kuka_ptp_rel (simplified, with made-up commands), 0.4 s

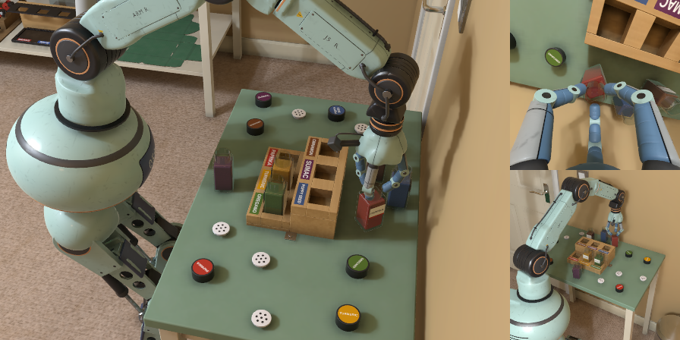R joints 23 43 71 3 59 -87, 555 -235 135, 0 0 -100, 45 89 0, 31, tips 0 -23 146, 20 12 146, -21 12 146. Torso joints 275. Base. Camera 318 -1093 954, 0 74 -67, 100 0 0

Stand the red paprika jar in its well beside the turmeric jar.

PTP_REL {A1 -2.19, A2 -10.91, A3 9.78, A4 -0.44, A5 1.12, A6 39.07}
GRIP(16.4)
SET_thumb({thumb_x 0.0, thumb_y 5.1, thumb_z -2.7})
SET_index({index_x -4.4, index_y -3.8, index_z -3.5})
SET_middle({middle_x 5.7, middle_y -2.7, middle_z -4.0})
